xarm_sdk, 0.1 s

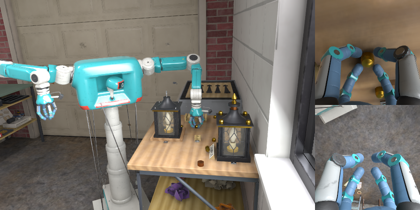R 317 -377 226, 0 0 -100, 40 -92 0, 22, tips 0 -18 123, 18 0 124, 0 18 124, -17 0 123. L 342 487 15, 0 1 -100, 100 3 0, 29, tips 0 22 121, 21 0 121, 0 -20 121, -22 0 121. Base. Camera 1685 -244 645, -90 32 -30, 35 94 -6
right.set_servo_cartesian([317.0, -376.8, 225.7, -179.9, -0.1, 23.3])
right.set_gripper_position(151)
right.move_thumb(0.0, -17.8, 123.2)
right.move_index(18.3, 0.0, 123.5)
right.move_middle(0.0, 18.0, 123.6)
right.move_ring(-17.4, 0.0, 123.1)
left.set_servo_cartesian([341.5, 487.2, 14.9, -179.7, -0.5, 91.5])
left.set_gripper_position(198)
left.move_thumb(0.0, 22.3, 121.3)
left.move_index(21.1, 0.0, 120.6)
left.move_middle(0.0, -20.5, 120.7)
left.move_ring(-22.3, 0.0, 121.0)
base.move(0.0, 0.0, 0.0)

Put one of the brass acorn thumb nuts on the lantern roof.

right.set_servo_cartesian([317.1, -376.8, 225.7, -179.9, -0.1, 23.3])
right.move_thumb(0.0, -18.4, 122.6)
right.move_index(18.2, 0.0, 123.6)
right.move_middle(0.0, 17.9, 123.7)
right.move_ring(-17.8, 0.0, 123.2)
left.set_servo_cartesian([341.4, 486.4, 14.7, -179.8, -0.6, 91.5])
left.set_gripper_position(213)
left.move_thumb(0.0, 26.3, 123.3)
left.move_index(26.1, 0.0, 122.6)
left.move_middle(0.0, -26.5, 122.7)
left.move_ring(-26.3, 0.0, 123.0)
base.move(0.1, 0.0, 0.0)
